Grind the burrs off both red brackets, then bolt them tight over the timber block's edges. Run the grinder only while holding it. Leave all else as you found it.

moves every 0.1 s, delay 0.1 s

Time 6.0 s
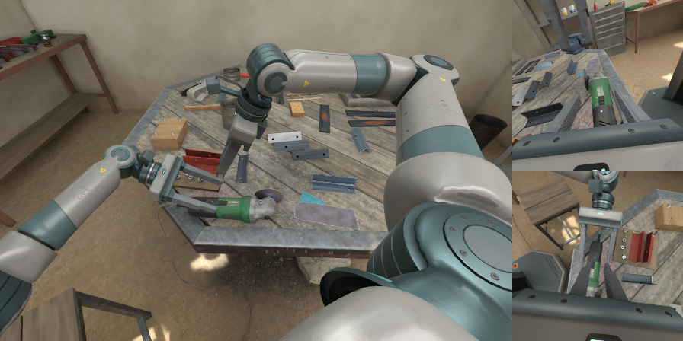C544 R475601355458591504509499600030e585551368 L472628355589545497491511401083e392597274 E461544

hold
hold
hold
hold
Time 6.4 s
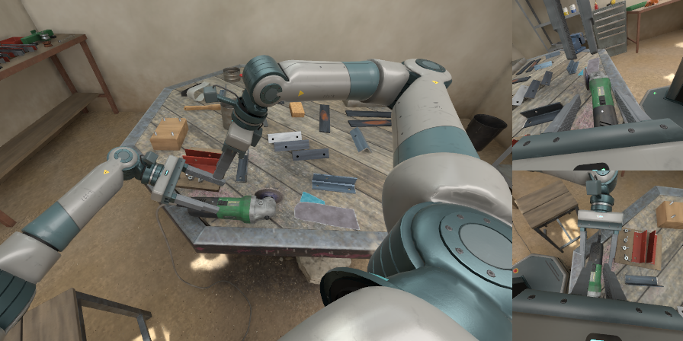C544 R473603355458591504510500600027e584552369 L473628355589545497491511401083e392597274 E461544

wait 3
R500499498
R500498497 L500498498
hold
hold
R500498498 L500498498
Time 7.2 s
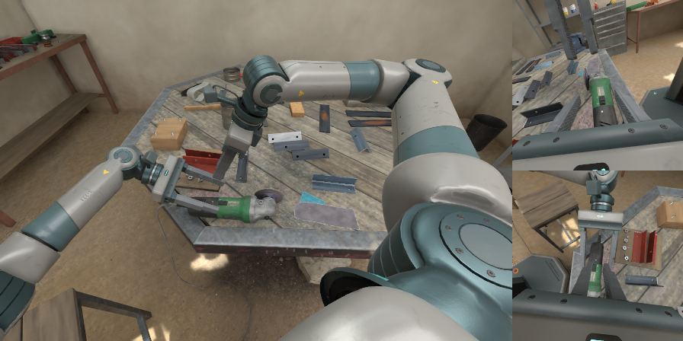C544 R473603354458591504510500600027e584552369 L473628355589545497491512401083e392597274 E461544

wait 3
L504503498
L508508497
L514518497501499501500
L517526496
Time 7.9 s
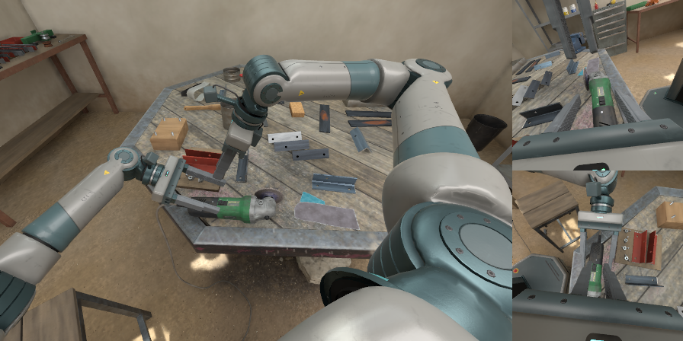C544 R473603354458591504510500600027e584552369 L474629355589545497491512401083e393599273 E461544

L516533497
L513535497
L508530498
L505523498
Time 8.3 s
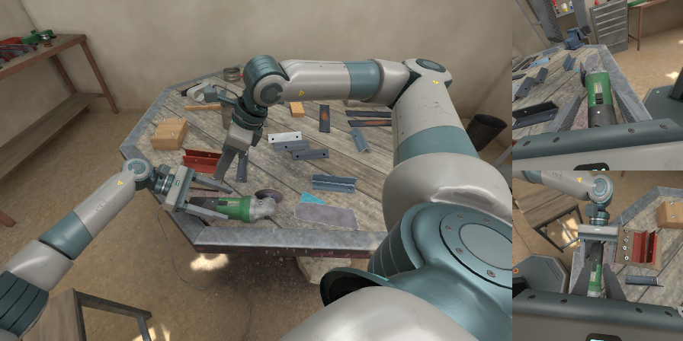C544 R473603354458591504510500600027e584552369 L479640354589545498492512401083e397604273 E461544

L502513499
hold
hold
hold
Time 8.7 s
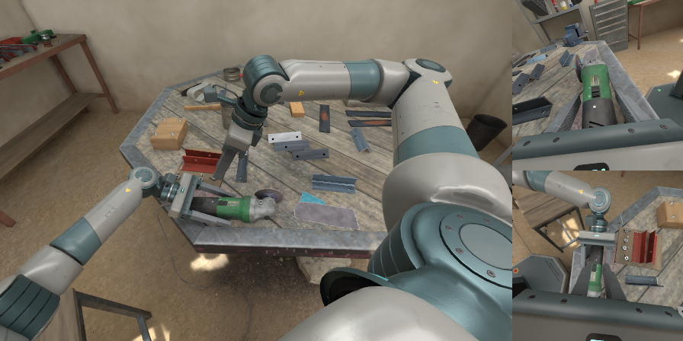C544 R473603354458591504510500600027e584552369 L480644354589545498492512401083e398606273 E461544

L500499499500499500460
L500499499500499500460
L500499499500500500460
L500499499500500500490
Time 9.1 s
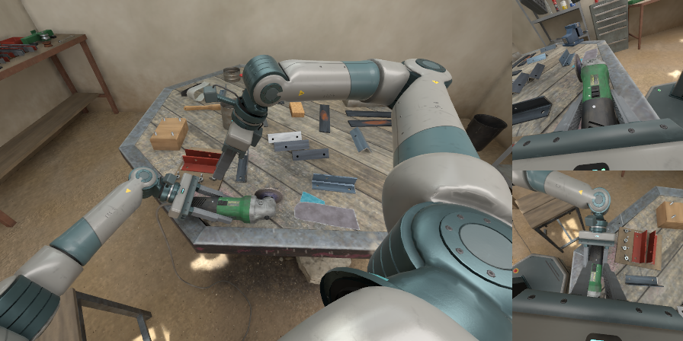C544 R473603354458591504510500600027e584552369 L480645354589546498492512401059e398606273 E461544

L500499499500500500490
L500499499500500500490
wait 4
L499496499
L499493499
L499486499
L500478499498500501500
L500467498497500501500
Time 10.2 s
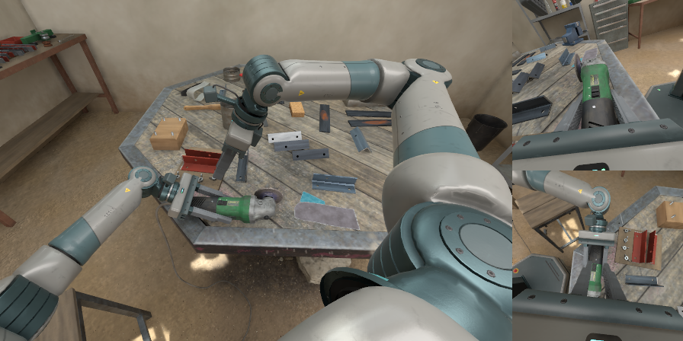C544 R474603354458591504510500600027e584552368 L480643354588548498492511401060e397604272 E461544

L501459497495501501500
L499454497494501500500
L498455498494501501500e497471512
L498461498495500501500e497475510
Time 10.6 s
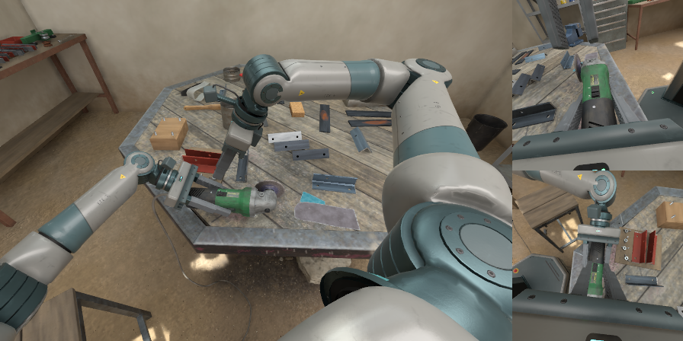C544 R473603354458591504510500600027e584552368 L480632353586550494491504400060e395597276 E461544

L499470498496500501500e499481508
L499481497e501490506
L499488498e502496503
Le502499502
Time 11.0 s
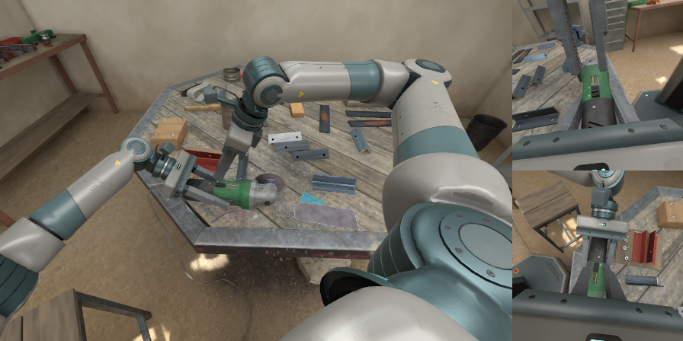C544 R473604354458591504510500600027e584552368 L479626353585552492491500400060e394592277 E461544

hold
hold
L499495498500500497500
hold
hold
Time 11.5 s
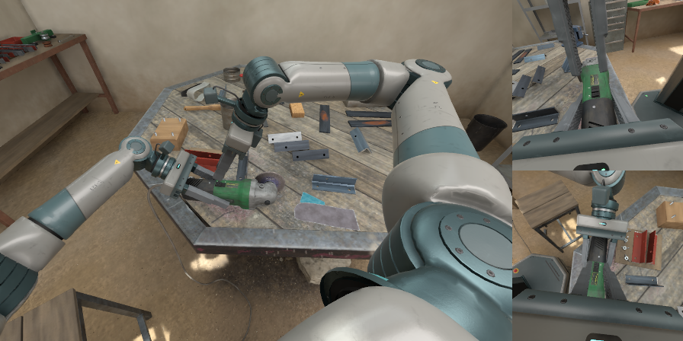C544 R474604354458591504510500600027e584552368 L479626353586551492491500400060e394592277 E461544

hold
L500494498
hold
L501493498
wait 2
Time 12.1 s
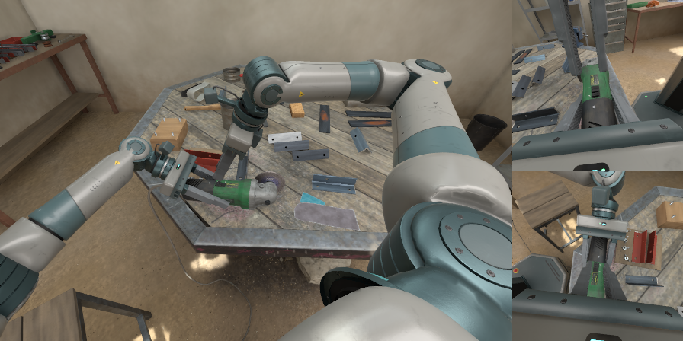C544 R474604354458591504510500600027e584552368 L480625353586551492491500400060e394592277 E461544

hold
hold
R498504498
R497510498
R495517497
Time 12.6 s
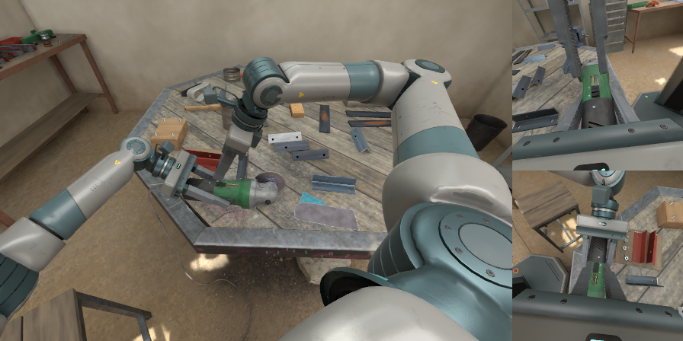C544 R473605354458591504510500600027e584553368 L480625353586551492491500400060e394592277 E461544

R494521497
R493520497
R494515498
R496509499
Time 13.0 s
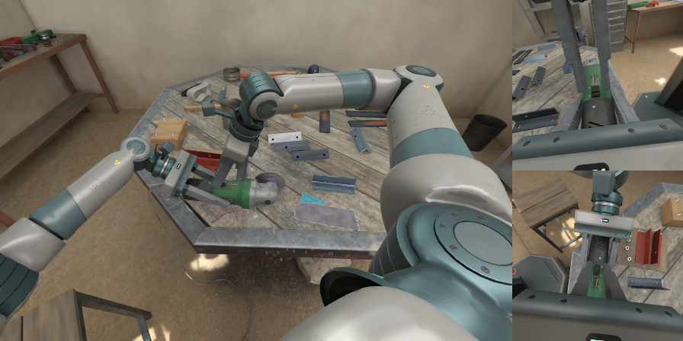C544 R471612354458591504510500600027e582556369 L480625353586551492491500400060e394592277 E461544

hold
hold
hold
R500498498501500500473
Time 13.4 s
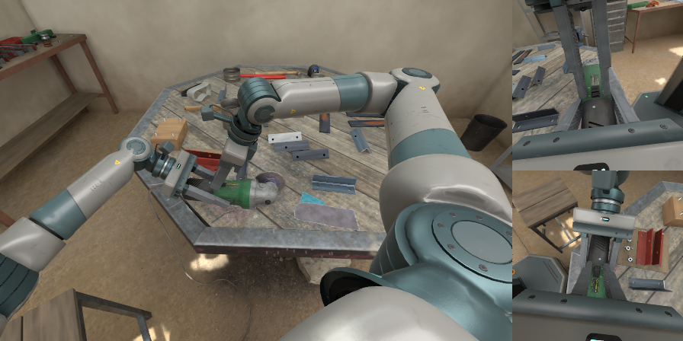C544 R471613354458591504510500600027e582557369 L480625353586551492491500400060e394592277 E461544

hold
hold
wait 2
R501498498
R503498498
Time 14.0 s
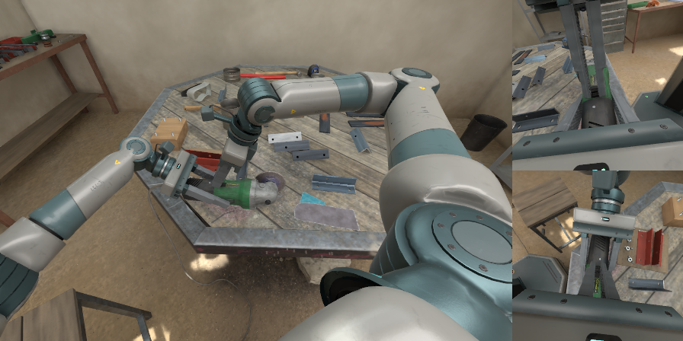C544 R471613354458591504510500600013e581557369 L480625353586551492491500400060e394592277 E461544

R505498497
R507498497
R507498497
R507499497
